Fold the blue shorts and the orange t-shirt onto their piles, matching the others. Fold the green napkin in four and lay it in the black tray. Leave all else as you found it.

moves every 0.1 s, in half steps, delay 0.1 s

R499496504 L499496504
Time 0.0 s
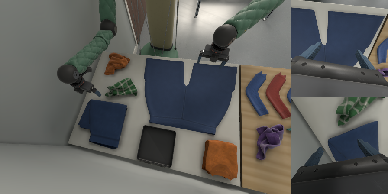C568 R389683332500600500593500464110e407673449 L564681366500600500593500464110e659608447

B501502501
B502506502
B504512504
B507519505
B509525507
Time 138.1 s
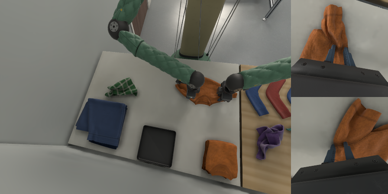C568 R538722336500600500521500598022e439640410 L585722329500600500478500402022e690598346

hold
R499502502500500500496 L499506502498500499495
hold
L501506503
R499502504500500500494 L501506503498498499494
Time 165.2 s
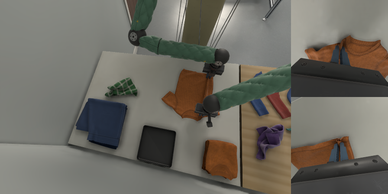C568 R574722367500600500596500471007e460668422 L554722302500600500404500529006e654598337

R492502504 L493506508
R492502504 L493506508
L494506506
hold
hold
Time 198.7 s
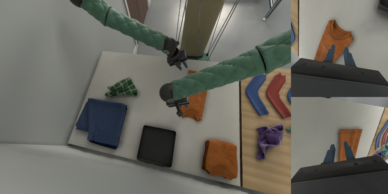C568 R532703376547588489588454506034e404600430 L526699311541591498409541497029e612589337

R497498484493474508500e517470461 L539492498499472510500
R498498480491474508504 L540496498498472512510
R497498478491474508500 L546500500500470513500e556512497
R499498477491474508504 L547498503500472513503e553510498
R498498472491476508500 L549496503498472512500
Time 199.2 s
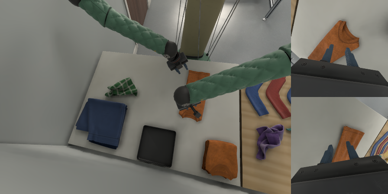C568 R531703371543590493587461530046e407594423 L537699310530595507409531472042e629588334

R496498472491476510504 L553498504498472512504
R498498472491474510500 L554502509498472512500
R498498468491474508504 L553500511498472512504
R498500468491474508500 L553500513500472513500e563512507
R499498470491474508504 L550500514501474511504
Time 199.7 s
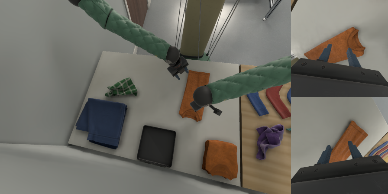C568 R529703362538592495579470553054e411589415 L550699311517598511416520449050e649589335

R497498470491474508500 L548498515499472510500
R498498472491476508500 L543500516498472512504
R500498475491476508500e525486466 L536500518498472512500
R502498475491474508500 L532500519498472512500
R504500474491474510500 L525500521500472513500e544516514
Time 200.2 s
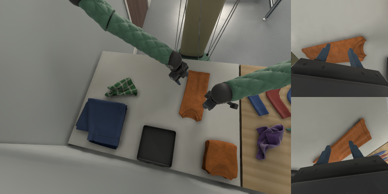C568 R528703354532595496566480572058e416584408 L561700315504599513430512429058e668590338

R506502475491474510503 L518500523500472513500e538516514
R509504478491474508500 L514506530498472512500e534516513
R509506478491476508500 L512512533498472512503
R511506478491476508500 L512514535499474510500
R513504479491478508500 L512514535499476510500
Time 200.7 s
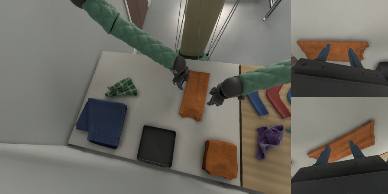C568 R530705348527596496550490586061e422582401 L565701320491599511448505415058e681593342

R512506483492480506500 L509516532499480510500
R511506487494482505500 L507516532499482508500
R507504490494486505500 L504512527500484506500
R506502489495490503500 L503510522500486506500
R504502493497492503500 L502508520499490504500
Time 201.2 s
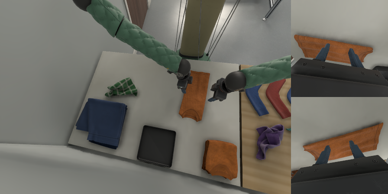C568 R533707343522597494534498594061e427582395 L567706328480598508466501406061e690597346

R503500497497494501500 L501504515499494502500
R502498501497496501500
hold
R499498502
hold
L501498503
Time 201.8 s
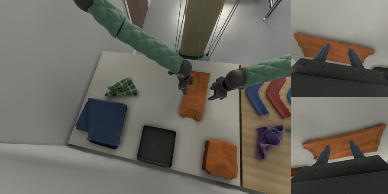C568 R533707342521597493530500595061e429582394 L568707331479597507469500405061e692599347

hold
hold
R499496504 L499498504
hold
hold
R499498502
Re511504491
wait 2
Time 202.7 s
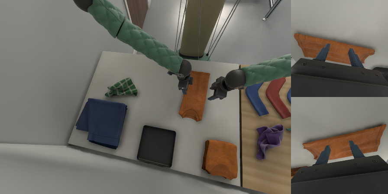C568 R533707342521597493530500595061e429581394 L568708331479597507469500405061e692599347

R503500503 L494500505
R506506502 L489504507
R510512503 L484510512e475510492
R512516502 L479514512500498500500e471512491
R514518502500498500500 L479516512
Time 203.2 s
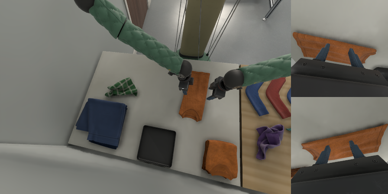C568 R534709342521597493530500595061e430582393 L566709332479597507469500405061e690600347

R511520504 L481518513
R510520503 L484518512
R506520502 L487520508
R503522503 L494520506
R501522503 L497522503
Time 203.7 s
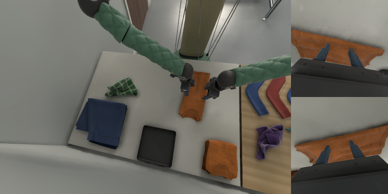C568 R537715341522597493529500596061e433587391 L561715334479597507470500405061e685604346

R501522503e516518490 L499524502
R501520503 L499524502
R501516503 L501518503
R499510502 L501510503
L501506503
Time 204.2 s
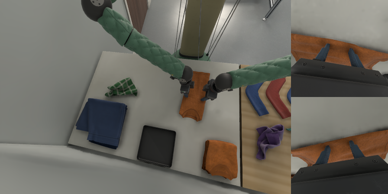C568 R537721341522597493529500596061e435590390 L561721334478597507470500405061e683608346

L501506503500498500500
hold
hold
R499502502500500500493 L501506503500500500493
hold
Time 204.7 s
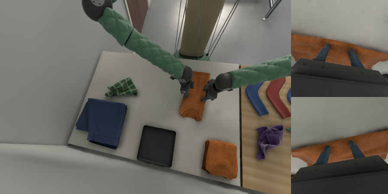C568 R537721341522597493529500596061e435591390 L561721334478597507471500404061e683608346

R499502504500500500493
hold
R499502504500500500493 L501506504501500498494
hold
hold
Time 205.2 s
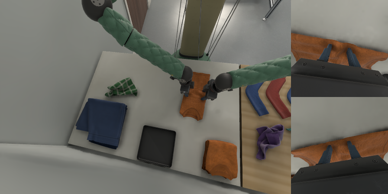C568 R537721341522597493529500596048e435591390 L561721334478597507471500404049e683608346

L501506503500500500500
R499502502500500500494 L501506503500500500493
hold
L501506504
R499502504500500500494 L501506504500500500493
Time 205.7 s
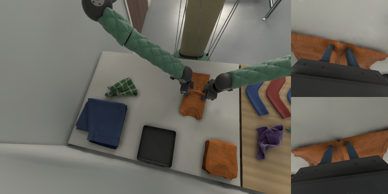C568 R537721341522597493529500596042e435591390 L561721334478597506471500404042e683608346

hold
R499502504500500500493 L501506504500500500494
hold
R499504504502500501493 L501506504500500500492
hold
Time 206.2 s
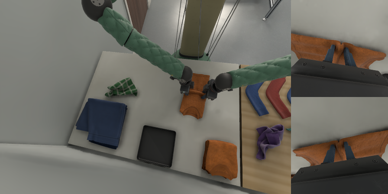C568 R537721341522597493529500596023e435591390 L560721334478597506470499404023e683608346

hold
R499504502499500502494 L501506503501500498494
hold
hold
hold
